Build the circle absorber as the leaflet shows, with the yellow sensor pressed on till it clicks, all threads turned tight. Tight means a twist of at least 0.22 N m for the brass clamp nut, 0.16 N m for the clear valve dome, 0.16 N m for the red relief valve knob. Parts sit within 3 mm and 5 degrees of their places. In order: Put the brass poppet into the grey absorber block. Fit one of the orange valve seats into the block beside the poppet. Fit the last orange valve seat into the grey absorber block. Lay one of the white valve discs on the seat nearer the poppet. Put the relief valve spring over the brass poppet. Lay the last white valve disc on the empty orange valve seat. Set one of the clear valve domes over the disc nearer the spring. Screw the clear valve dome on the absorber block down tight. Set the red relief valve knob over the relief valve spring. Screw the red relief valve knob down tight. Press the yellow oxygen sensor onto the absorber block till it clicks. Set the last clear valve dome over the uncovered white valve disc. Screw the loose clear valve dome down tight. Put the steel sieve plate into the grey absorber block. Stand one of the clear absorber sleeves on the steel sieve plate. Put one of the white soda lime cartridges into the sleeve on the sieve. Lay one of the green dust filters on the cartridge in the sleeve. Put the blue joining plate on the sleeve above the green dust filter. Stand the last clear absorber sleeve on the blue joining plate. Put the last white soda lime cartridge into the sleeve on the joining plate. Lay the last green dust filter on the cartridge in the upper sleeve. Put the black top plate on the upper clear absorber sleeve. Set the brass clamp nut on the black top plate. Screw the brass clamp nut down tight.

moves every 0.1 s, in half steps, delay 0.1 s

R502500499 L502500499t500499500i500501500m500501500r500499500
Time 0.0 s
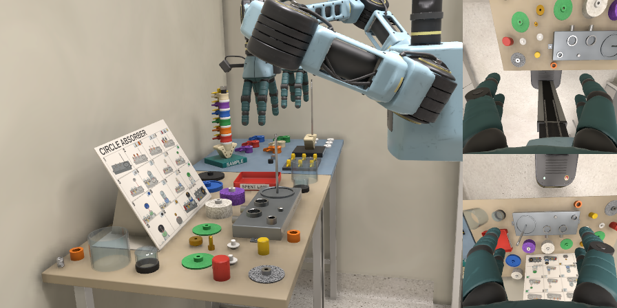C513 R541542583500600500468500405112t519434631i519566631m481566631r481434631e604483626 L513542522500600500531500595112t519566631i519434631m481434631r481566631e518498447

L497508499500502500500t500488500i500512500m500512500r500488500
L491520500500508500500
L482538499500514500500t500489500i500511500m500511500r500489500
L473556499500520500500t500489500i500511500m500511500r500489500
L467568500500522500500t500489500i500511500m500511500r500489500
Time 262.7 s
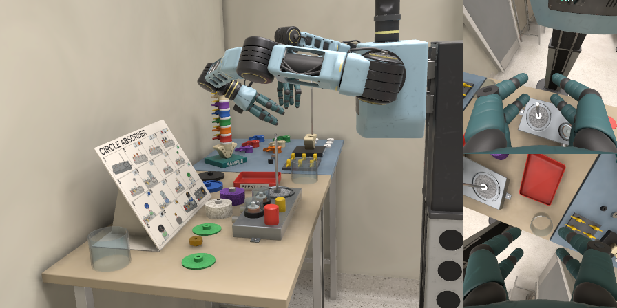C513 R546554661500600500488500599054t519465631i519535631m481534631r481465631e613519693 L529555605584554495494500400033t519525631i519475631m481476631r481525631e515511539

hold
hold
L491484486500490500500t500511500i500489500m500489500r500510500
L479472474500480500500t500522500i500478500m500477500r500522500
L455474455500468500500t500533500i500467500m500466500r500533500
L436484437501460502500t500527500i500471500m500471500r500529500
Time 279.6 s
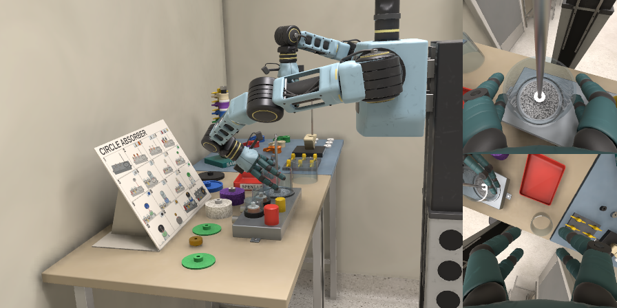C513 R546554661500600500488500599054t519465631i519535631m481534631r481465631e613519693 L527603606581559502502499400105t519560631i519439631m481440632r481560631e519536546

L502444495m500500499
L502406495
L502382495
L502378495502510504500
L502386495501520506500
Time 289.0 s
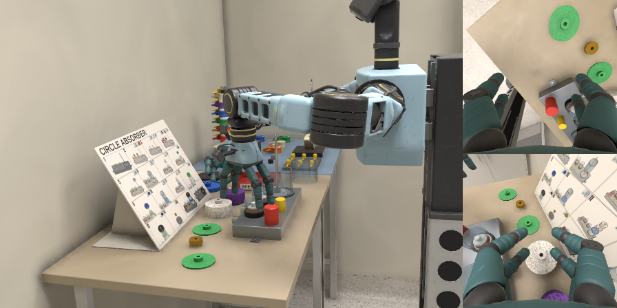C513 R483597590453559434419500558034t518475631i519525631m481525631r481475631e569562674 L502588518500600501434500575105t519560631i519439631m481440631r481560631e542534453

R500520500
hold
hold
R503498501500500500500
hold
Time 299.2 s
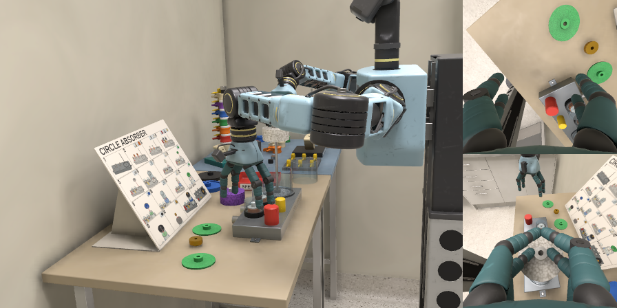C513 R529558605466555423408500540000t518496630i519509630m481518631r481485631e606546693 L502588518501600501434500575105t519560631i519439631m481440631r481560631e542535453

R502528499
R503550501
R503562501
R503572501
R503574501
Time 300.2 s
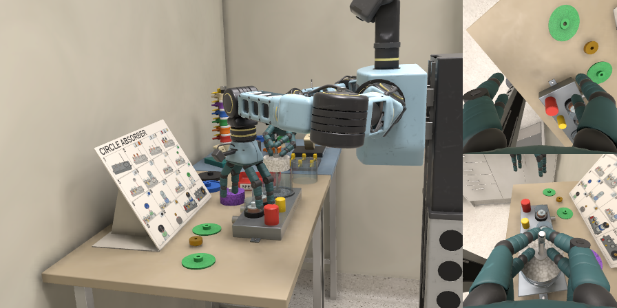C513 R529583605466554423408500540000t518496630i519509630m481518631r481485631e609550692 L502588518501600501434500575105t519560631i519439631m481440631r481560631e542534453

R503560501
R503546501
R502534499
R502522499
R502512499
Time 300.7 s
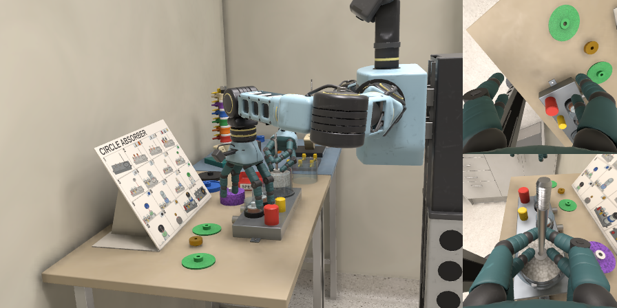C513 R529594605466554423408500540000t518496630i519509630m481518631r481485631e609554692 L502588518501600501434500575105t519560631i519439631m481440631r481560631e542534453

R503506501
hold
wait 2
R503498501t500499500i500498500m500496499r500504499
Rt500491501i500506501m500500499r500498500
R502496499t500481501i500515501m500505500r500493500
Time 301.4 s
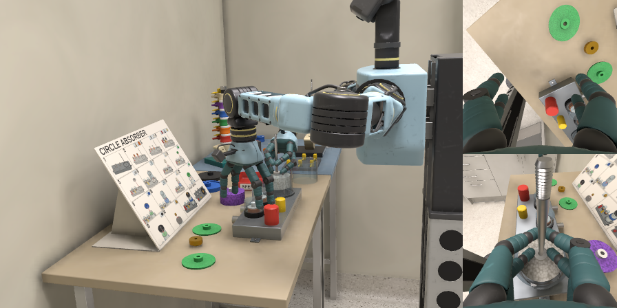C513 R529595605466555423408500540000t518495630i519509630m481518631r481485631e609554692 L502588518501600501434500575105t519560631i519439631m481440631r481560631e542534453

Rt500480501i500517501m500506500r500491500
Rt500486500i500513500
Rt500494500r500495500
Rr500496500
hold
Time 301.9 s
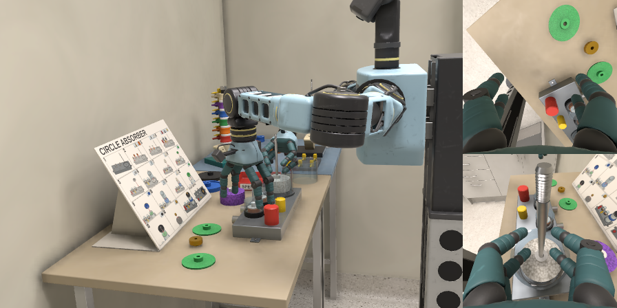C513 R528595605466555423408500540035t518474631i519525631m481524631r481477631e609554692 L502588518501600501434500575105t519560631i519439631m481440631r481560631e542534453

Rt500501500r500496501
R503496501i500499500
R503494501m500502500
R503492501
Rm500501500r500498500
R502496499r500501500
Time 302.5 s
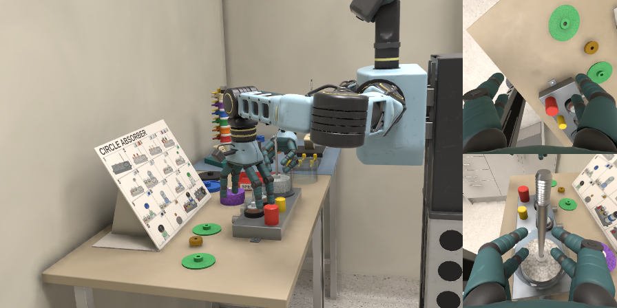C513 R529594605466555423408500540034t518475631i519525631m481525631r481474632e609554692 L502588518501600501434500575105t519560631i519439631m481440631r481560631e542534453

Rm500499500
R502498499
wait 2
R502474499
R502446499
R502410499
R504386498m500501500
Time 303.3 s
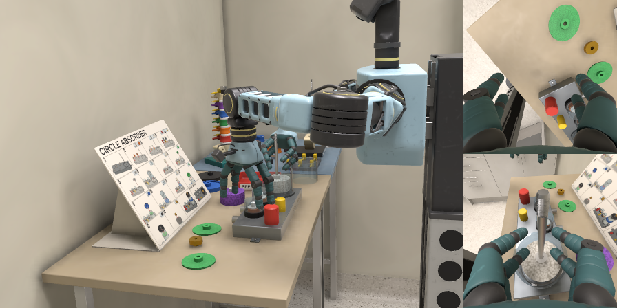C513 R528590605466555423408500540033t518475631i519525631m481524631r481475631e609553692 L502588518501600500434500575105t519560631i519439631m481440631r481560631e542534453

R501370497500498500500
R494368492500496500500
R472386473498494501500e433486493
R449416451498492501500e398494483
R427466432498492501500
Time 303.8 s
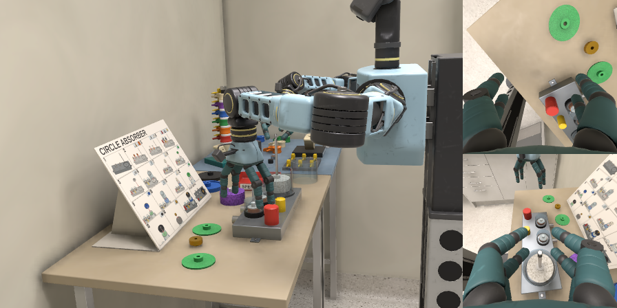C513 R526564603468555423408500539033t518475631i519525631m481525631r481475631e600548692 L502588518500600500434500575105t519560631i519439631m481440631r481560631e542534453

R414512423498494501500
R412546419498494501500
R413566421498494501500
R416578424499494503500
R418584428499494503500
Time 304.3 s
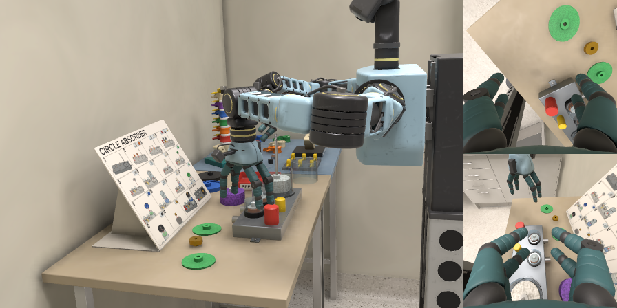C513 R508568588473554421406501533033t518475631i519525631m481525631r481475631e576554681 L502588518500600500434500575105t519560631i519439631m481440631r481560631e542534453

R421586429499496503500
R421588429498496501500
R422590430500496500500
R422592430501494502500
R422592432501494502500
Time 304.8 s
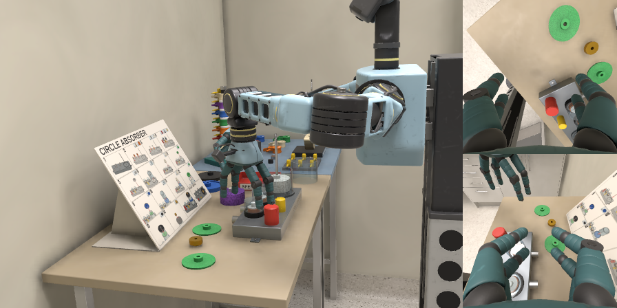C513 R491586573477554419404501528033t518475631i519525631m481525631r481475631e561563665 L502588518500600500434500575105t519560631i519439631m481440631r481560631e542534453

R425592433499496503500
R436590443499496503500
R450584455
R470574472501498502500
R485560487
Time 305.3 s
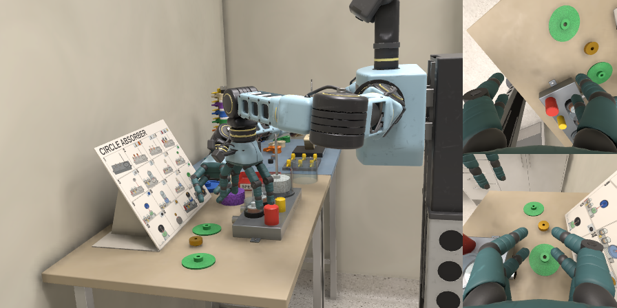C513 R476604561480553418403501524033t518475631i519525631m481525631r481475631e553570644 L502588518501600501434500575105t519560631i519439631m481440631r481560631e542534453

R497540497
hold
hold
R503502501500500500500
R503500501
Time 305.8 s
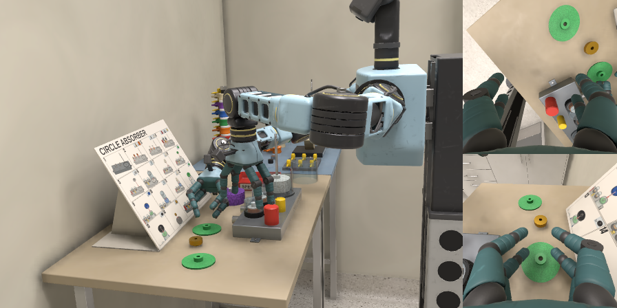C513 R475610559480553418403500524033t518475631i519525631m481525631r481475631e553572642 L502588518501600501434500575105t519560631i519439631m481440631r481560631e542534453

hold
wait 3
R502498504
R503498505
hold
R503498503
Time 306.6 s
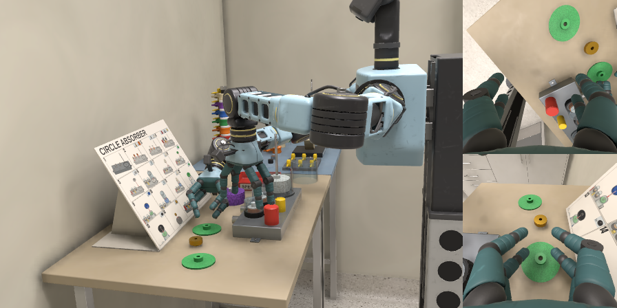C513 R475610560480553418403500523033t518475631i519525631m481525631r481475631e553572642 L502588518501600501434500575105t519560631i519439631m481440631r481560631e542534453

hold
hold
R502508499
R502520499
R502530499499500503500
R503536501
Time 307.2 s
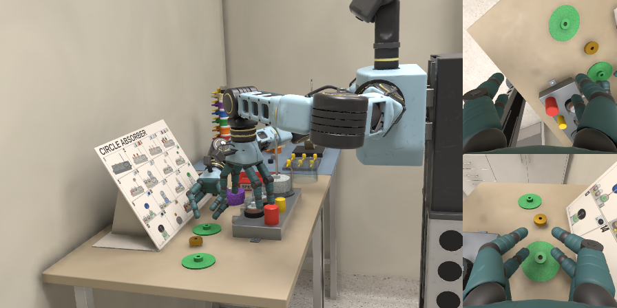C513 R475612560480553418403500523033t518475631i519525631m481525631r481475631e553573640 L502588518501600501434500575105t519560631i519439631m481440631r481560631e542534453

R503532501
R504526500500500500500
hold
R503506501
hold
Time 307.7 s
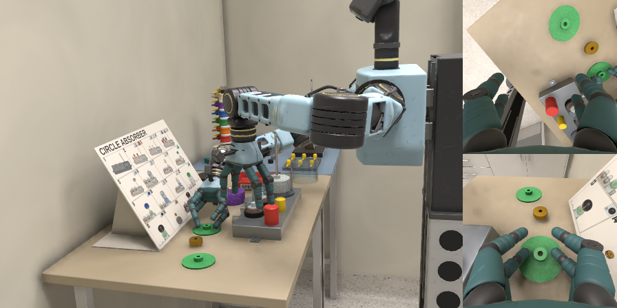C513 R475618559480553417403500523033t518475631i519525631m481525631r481475631e554575638 L502588518501600501434500575105t519560631i519439631m481440631r481560631e542534453

hold
hold
Rt500506500i500495500m500495500r500506500
hold
Rt500506500i500495500m500495500
Rt500506500i500495500m500495500r500506500
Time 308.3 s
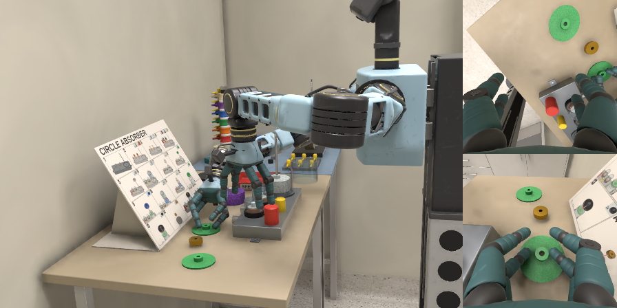C513 R475618559480553417403500523025t518480631i519521631m481522631r481478632e554575638 L502588518501600501434500575105t519560631i519439631m481440631r481560631e542534453

Rt500506500i500495500m500499500r500506500
Rt500506500i500495500r500506500
Rt500506499i500495500r500507499
Rt500506500i500495500r500507499
Rt500505500i500495500r500507499
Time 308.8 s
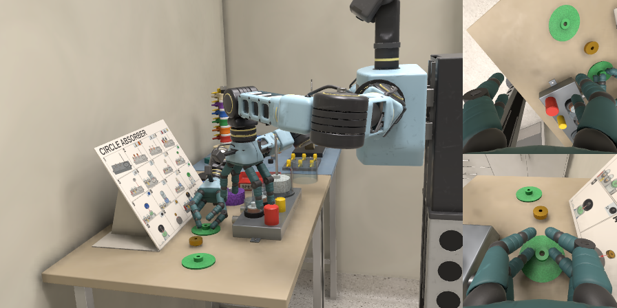C513 R475618559480553417403500523008t518489631i519514631m481522632r481484632e554575638 L502588518501600501434500575105t519560631i519439631m481440631r481560631e542534453

Rt500505500i500495500r500507499
Rt500505500i500495500
Ri500495500r500501500
Ri500495500
Rt500501499i500498499m500497499r500503499
Rt500504498i500495498m500493498r500507498
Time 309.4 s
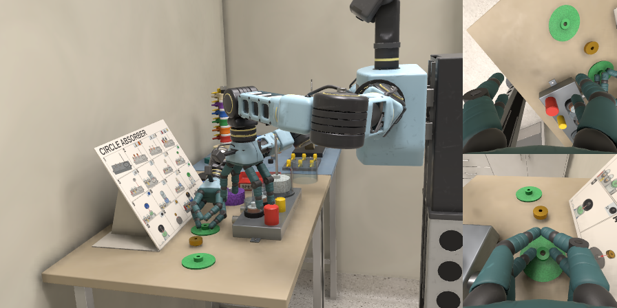C513 R475618559480553417403500523000t518495632i519508632m481522632r481487632e554575638 L502588518501600501434500575105t519560631i519439631m481440631r481560631e542534453

R503498503
R503494503i500495498
R503488501
R503480501
R503474501
R503472503
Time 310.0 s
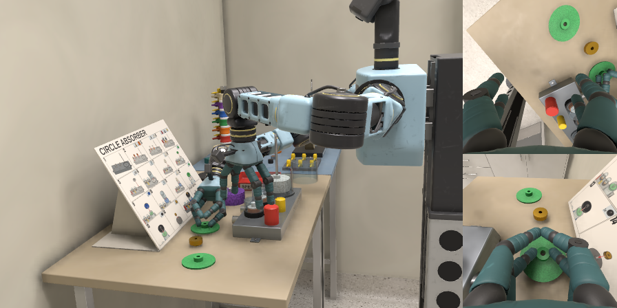C513 R475616559480553418403500523000t518495631i519508631m481522631r481489631e554574639 L502588518501600501434500575105t519560631i519439631m481440631r481560631e542534453

R503474501
R503478501
R503482501
R503486501i500496498
hold
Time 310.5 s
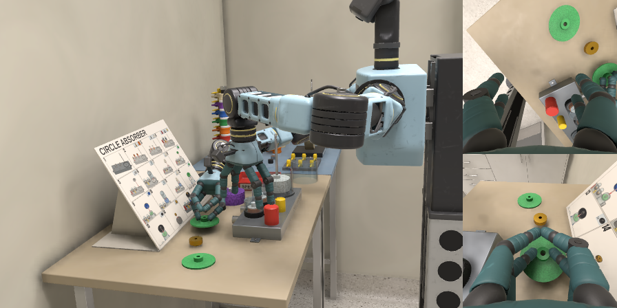C513 R475611560480553418403500523000t518495631i519508631m481522631r481489631e553572641 L502588518501600501434500575105t519560631i519439631m481440631r481560631e542534453

Rt500503499
hold
hold
R510476507
R517450512i500496498
R532420527t500502498
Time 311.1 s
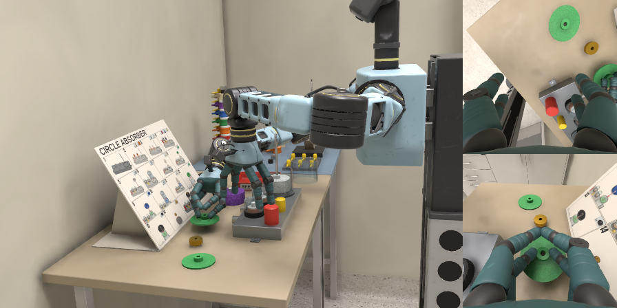C513 R476608560480553418403500524000t518496631i519508631m481522631r481489631e553571644 L502588518501600501434500575105t519560631i519439631m481440631r481560631e542534453

R549402539e515462581
R560392549e523454593
R569392554t500502499
R573396559
R577400561
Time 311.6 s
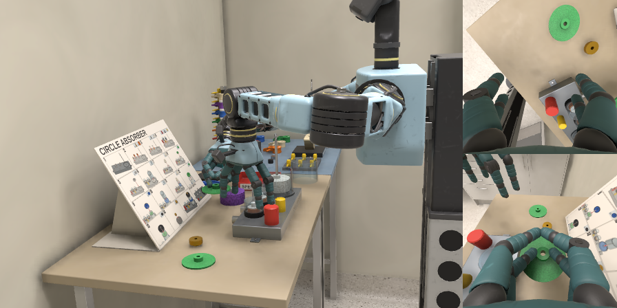C513 R487587569479553418403499524000t518495630i519508631m481522631r481489631e559563662 L502588518501600501434500575105t519560631i519439631m481440631r481560631e542534453

R580402564
R582406568
R585412569
R588416572499498498500
R590422575
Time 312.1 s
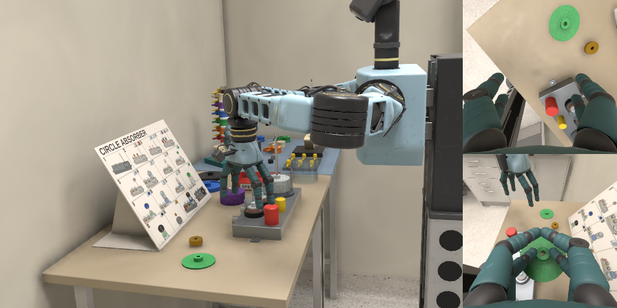C513 R502570582479553418403499524000t518495630i519508631m481522631r481489631e568557675 L502588518501600501434500575105t519560631i519439631m481440631r481560631e542534452

R593428578i500497498
R596438579
R599448580
R592468574i500497499e609474544
R580488564
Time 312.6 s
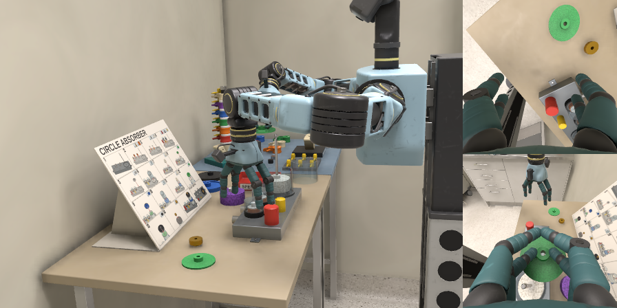C513 R521556597479553418403499525000t518495630i519508630m481522631r481489631e587551688 L502588518501600501434500575105t519560631i519439631m481440631r481560631e542534452

R556512545
R532528527
R514526511
hold
hold
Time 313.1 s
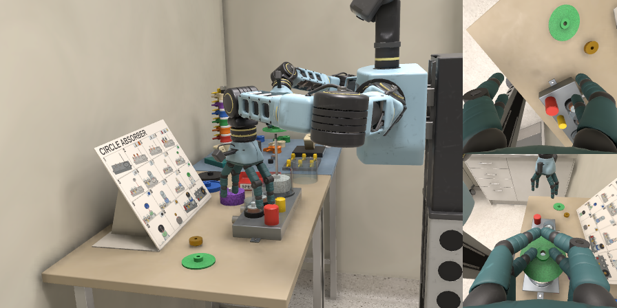C513 R530559605480553417403500524000t518495630i519508630m481522631r481489631e603548692 L502588518501600501434500575105t519560631i519439631m481440631r481560631e542534453

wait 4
R502500499
hold
hold
R502500499
hold
R500504500
R502506499
R502510499
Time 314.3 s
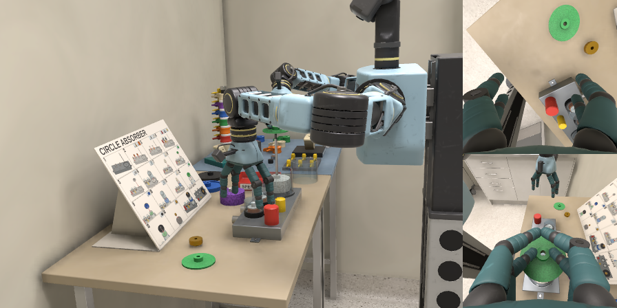C513 R530560605480553417403500524000t518495630i519508630m481522631r481489631e602549692 L502588518501600501434500575105t519560631i519439631m481440631r481560631e542534453

R502512499
R502512499
R502512499
R503512501
R503512501
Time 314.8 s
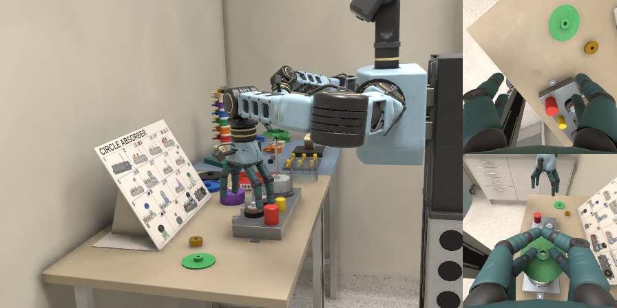C513 R530562604480553417403500524000t518495630i519508630m481522631r481489631e603549692 L502588518501600501434500575105t519560631i519439631m481440631r481560631e542534453

R503512501
R502512499
R502512499
R502512499
hold
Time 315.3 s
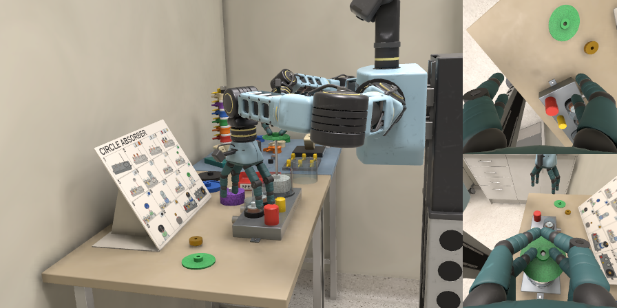C513 R530565605480553417403500524000t518495630i519508630m481522631r481489631e603550692 L502588518501600501434500575105t519560631i519439631m481440631r481560631e542534453

R504504500
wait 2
R502500499
hold
R502502499i500496498
R502512499
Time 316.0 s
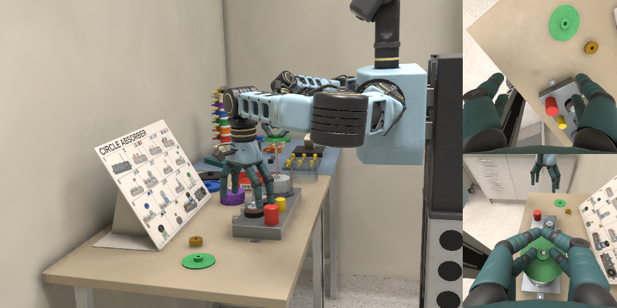C513 R530566605480553417403500524000t518495630i519508630m481522631r481489631e603550692 L502588518501600501434500575105t519560631i519439631m481440631r481560631e542534453

R502526499i500496499
R502544499
R503558501
R504566500
R504570500
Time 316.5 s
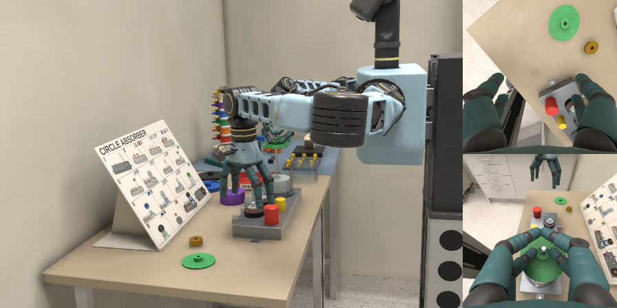C513 R530574605480553417403500523000t518495630i519508631m481522631r481489631e605553692 L502588518501600501434500575105t519560631i519439631m481440631r481560631e542534453

R504572498
R502570499
R502564499
R502556499
R504544500
